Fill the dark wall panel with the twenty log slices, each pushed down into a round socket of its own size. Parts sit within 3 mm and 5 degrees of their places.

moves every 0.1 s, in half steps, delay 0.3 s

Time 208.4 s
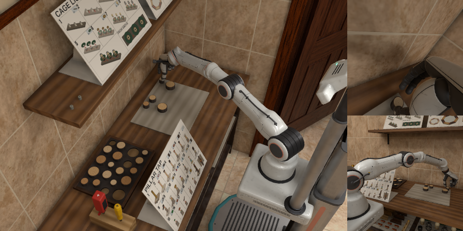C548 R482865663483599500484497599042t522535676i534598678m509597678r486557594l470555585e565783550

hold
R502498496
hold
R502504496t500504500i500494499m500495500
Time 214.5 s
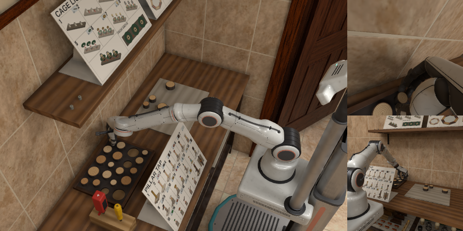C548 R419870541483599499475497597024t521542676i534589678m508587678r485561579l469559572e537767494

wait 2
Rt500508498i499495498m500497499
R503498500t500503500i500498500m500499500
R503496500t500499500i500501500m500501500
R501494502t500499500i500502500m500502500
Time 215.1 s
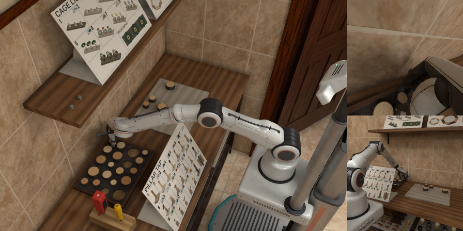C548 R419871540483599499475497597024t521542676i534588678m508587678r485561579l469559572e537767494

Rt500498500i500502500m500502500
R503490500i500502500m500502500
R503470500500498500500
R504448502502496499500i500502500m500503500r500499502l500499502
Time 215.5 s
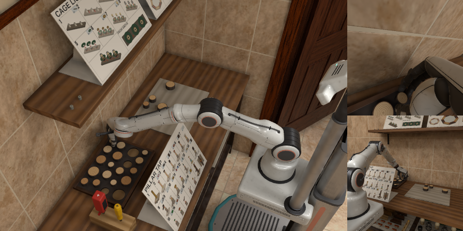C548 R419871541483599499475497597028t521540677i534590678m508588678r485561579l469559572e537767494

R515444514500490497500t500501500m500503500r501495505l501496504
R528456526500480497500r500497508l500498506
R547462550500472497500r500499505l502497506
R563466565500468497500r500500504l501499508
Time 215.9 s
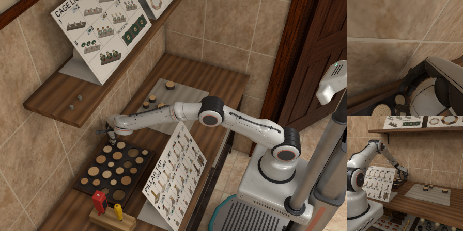C548 R419865541483599499474496596031t521539677i534592678m508590678r485561580l469559572e538764494

R570474578500468497500r500500503
R569482584499470496500r500500503
R565486589501474494500r500500503
R559488591502478496500r500500503
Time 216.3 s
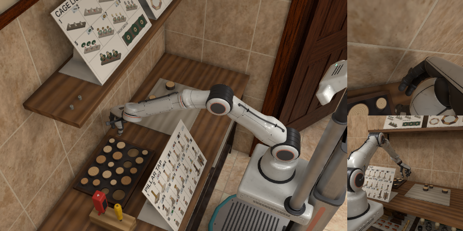C548 R428857550486599498456496590031t521540677i534593678m508593678r486558587l470555580e547751500

R557494592502480496500r500500503
R556496593502484496500r500500503
R551498594503486498500
R549500593503486498500r500500501
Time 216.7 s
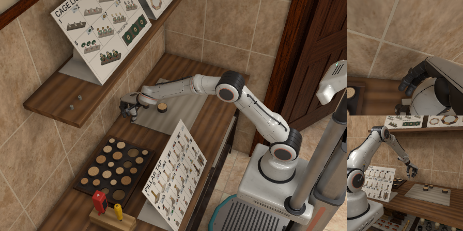C548 R442854569490599497438496579031t521540677i534593678m508593678r486557591l470555584e556743509

R547506594502486496500
R545506595503486498500
R547510594503486498500
R547514591504488499500
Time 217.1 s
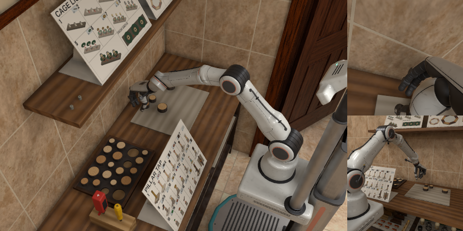C548 R453855589493600498429497571031t521540677i534593678m508593678r486557594l470555584e561744519

R542522583504488499500
R535528571504486499500
R525532549504488499500
R517530527503492500500
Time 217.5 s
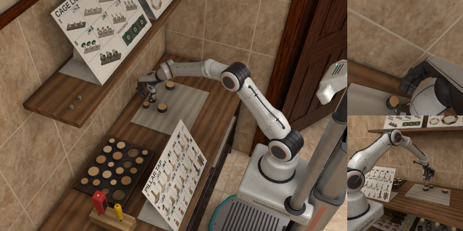C548 R463857610496600500422497563031t521540677i534593678m508593678r486557594l470555584e564750530

R507518510
hold
hold
hold
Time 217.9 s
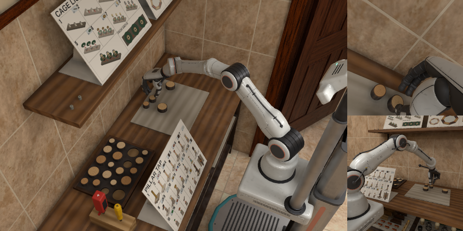C548 R469865622497600501417497556031t521540677i534593678m508593678r486557594l470555584e565758538

hold
hold
R500498497
R501498494
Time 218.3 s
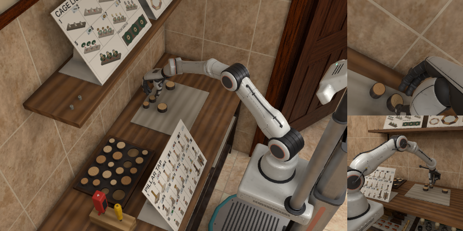C548 R469865623497600502417496556031t521540677i534593678m508593678r486557594l470555584e565758538

hold
R500498497
hold
hold
R502500499t501495500i499505500m500506500
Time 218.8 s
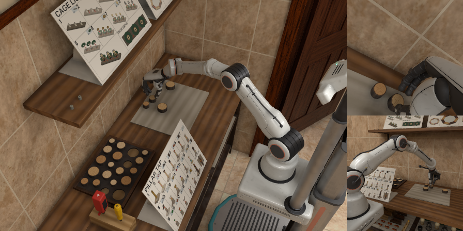C548 R469865622497600502417496556031t521540677i534593678m508593678r486557594l470555584e565758538

R502504496t501492500i499508500m500508500
R502506496i500507500
R500508497t500496500
R500518497
R502528499
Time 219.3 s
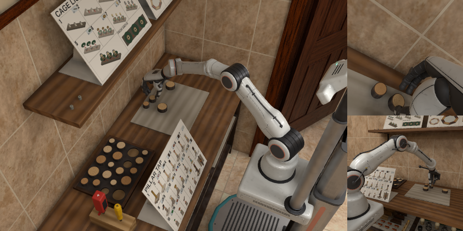C548 R469866622497600502417497556043t522535677i533599678m509599678r486557594l470555584e565758538

R502522499
R502508499
hold
hold
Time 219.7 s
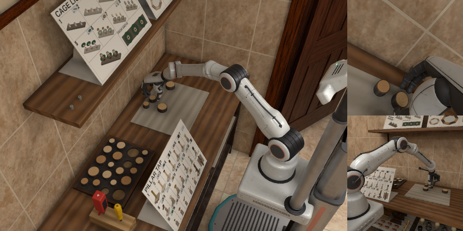C548 R469871622497600502417497556047t522532677i534601678m509601678r486557594l470555584e564760539

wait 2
R502496499t500504500i500497500m500497500
Rt500506500i500495500m500495500
Rt500506500i500495500
Rt500505500i500495500m500495500
Rt500499500i500495500m501500500
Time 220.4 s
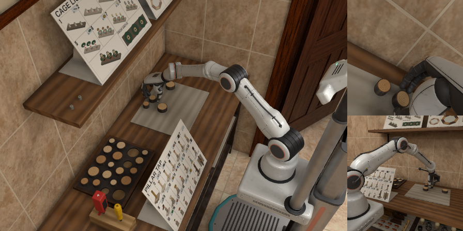C548 R469871622497600502417496556046t522533677i534600678m509600678r486557594l470555584e564761539

Rt500502499i499499499m500499499
Rt500508498i499498499m500497499r500500497l501501498
Rt501513497i499497499m500495498r500500496l501501496
R502494499t501509498m500496499r500500496
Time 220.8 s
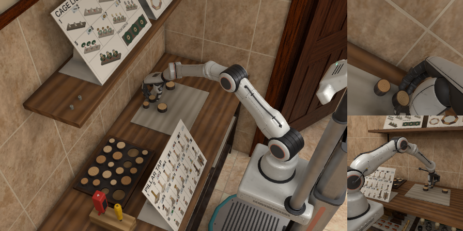C548 R469871622497600502417496556037t522537677i534595678m509596678r486557594l470555584e564760539

R502474499r500500496l501501496
R502452496r500500496l501501497
R497442482500506500500t500509498m500495499r500500496l501501497
R493450463500512500500i500495499r500501496l500501497
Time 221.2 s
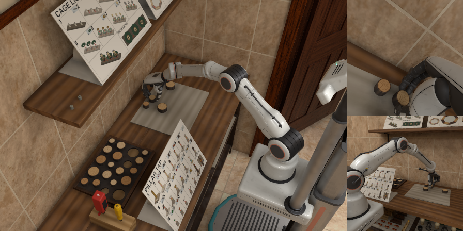C548 R469871622497600502417497556036t522539676i534595678m509596678r486557590l470556580e565759538

R487466440500516497500t500510498m500495498r500501496l500501497
R483478424500520497500t501511498i499494499m500494498r499501496l500501497
R482486419500520497500t501512498r499501496l500501497
R483492421500518497500
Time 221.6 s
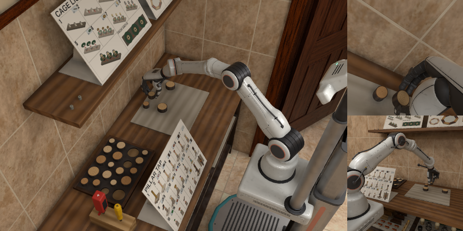C548 R468861618496600502420496560035t522539676i534595678m509596678r486557586l470558577e566753534

R482496422502518499500
R481498421502518499500r500502499
R480498416500518497500
R478498410499520498500
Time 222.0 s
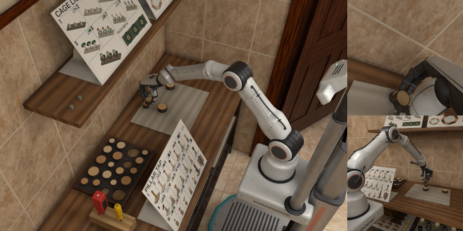C548 R464858602497600502429496571035t522539677i534595678m509595678r486558581l469559573e564744524

R478500403499522498500
R476498397500524497500r499501499l500500499
R478500396500524497500
R477500394500524500500
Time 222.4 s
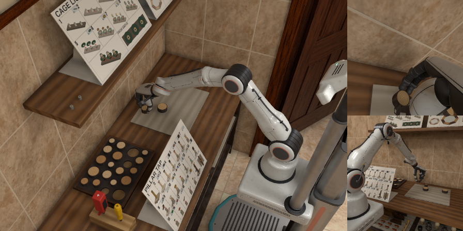C548 R459857581497600502442496581035t522539677i534595678m509595678r486560580l469559573e561739511

R476500397500524500500
R475498395499524498500
R475500395498524497500
R478500396498522497500
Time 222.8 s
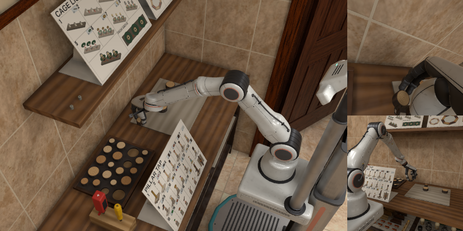C548 R455857562497600503456496590035t522539677i534595678m509595678r485561579l469559572e558739502

R477500394499522498500
R477500394499524498500
R478504396499524498500
R477508401499522498500
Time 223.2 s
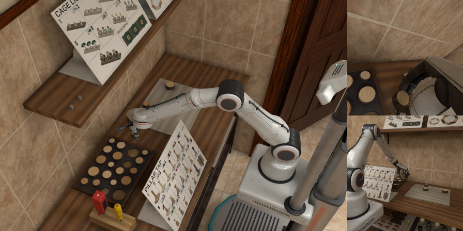C548 R448857537498600503475496597035t522539677i534595678m509595678r485561579l469559572e551743489

R481514411499520498500
R485522430499516498500
R491528453497512500500
R495526476497508500500
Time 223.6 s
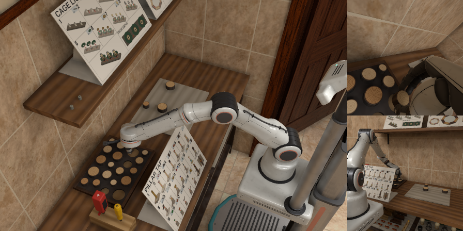C548 R444858517499600504491496599035t522539677i534595678m509595678r485561579l469559572e546749481

R501512492
R502500499
hold
hold
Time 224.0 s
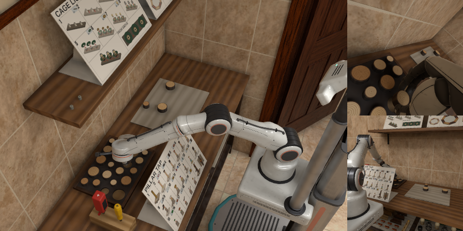C548 R441864506500600504501496600035t522539677i534595678m509595678r485561579l469559572e540758476

hold
R504498502
R505498504
R503496505
hold
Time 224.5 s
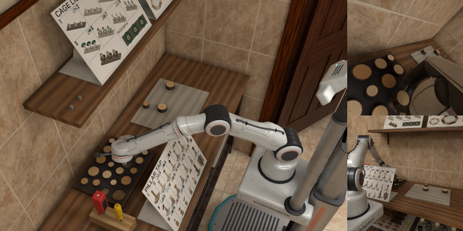C548 R441864506500600504501496600035t522539677i534595678m509595678r485561579l469559572e540758476

hold
hold
R504510499
R504522499
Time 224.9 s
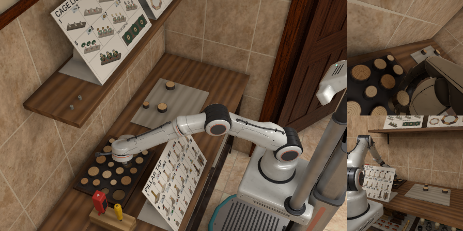C548 R441864507500600503501497600035t522539677i534595678m509595678r485561579l469559572e540757476

R503524498
R502516499
R503512500
R504512502
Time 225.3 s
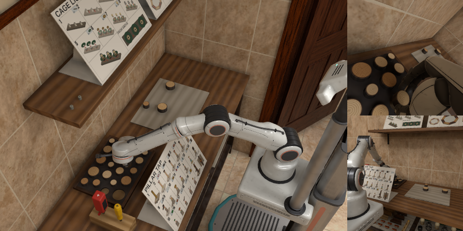C548 R441868506500600503501497600035t522539677i534595678m509595678r485561579l469559572e540759476

R503514500
R501512502
R501506502
R503502500
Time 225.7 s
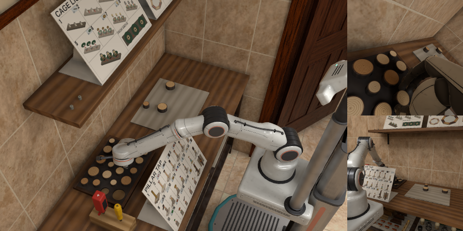C548 R441871506500600503501497600035t522539677i534595678m509595678r485561579l469559572e539760476

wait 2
Rt500506499i500497499m500497499
R503500500t501500500i500499500m500499500
R503498500t500499500i500501500m500501500
Rt500498500i500502500m500502500
R503496500t500498500i500503500m500503500
R503490500t500498500i500503500m500503500
R504468502t500496500i500504500m500503500r500500501l500500501
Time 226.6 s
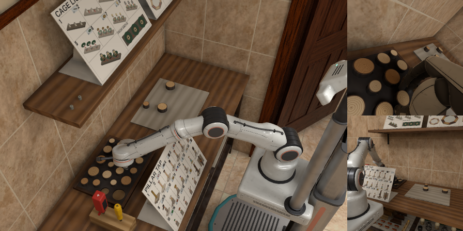C548 R441871506500600503501497600038t521537677i534596678m509597678r485561579l469559572e539761476

R505448507t500497500i500502500m500501500r501497504l500499502
R507444527500496500500r500497509l501497507
R511456551500492500500r500498506l502496507
R517472579499490498500r500499504l501498507
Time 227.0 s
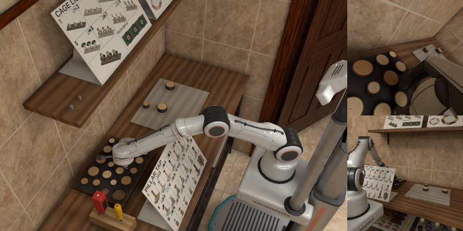C548 R441867506500600504501496600045t521534677i534600678m509600678r485560580l468559572e539759476

R520482601500488500500r500500503l501500505
R521490610500488500500l500501504
R522494611500488500500r500500503l501500503
R522498611501488502500r500500503
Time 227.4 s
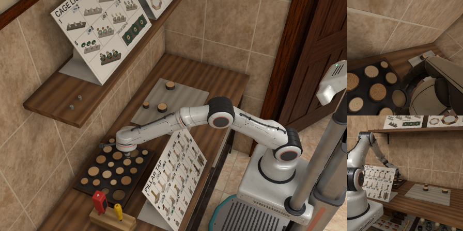C548 R444859519500600503494497600046t521533677i534600678m509600678r486557587l469555580e544752481

R524498610501488502500r500500503
R523498609501488502500r500500503
R522496611501488502500
R522498611501488502500
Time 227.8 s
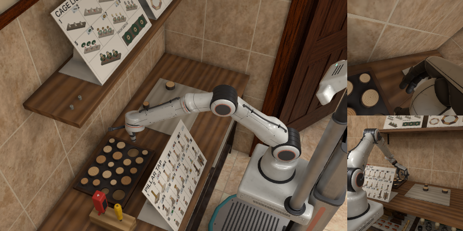C548 R448859544500600503485497599046t521533677i534600678m509600678r486557592l470555584e548747492

R521498610501488502500
R521500610501488502500
R522500611501488502500
R522500611502486503500
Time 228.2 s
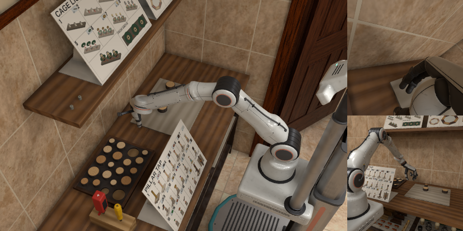C548 R452859568500600502475498597046t521533677i534600678m509600678r486557594l470555584e552746503

R522502607502486503500
R520508601501488502500
R516514589501490502500
R511522561501494502500
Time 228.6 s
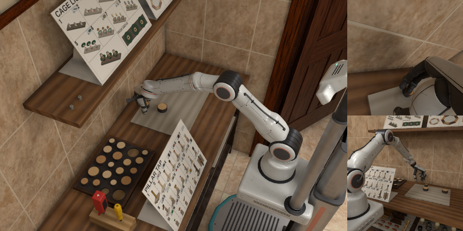C548 R457859592499600503465497594046t521533677i534600678m509600678r486557594l470555584e554749514

R507526534502496503500
R503516515
hold
hold
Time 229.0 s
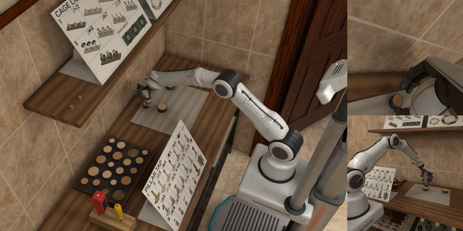C548 R460864609499600502459498591046t521533677i534600678m509600678r486557594l470555584e555756525

hold
hold
hold
R500498497
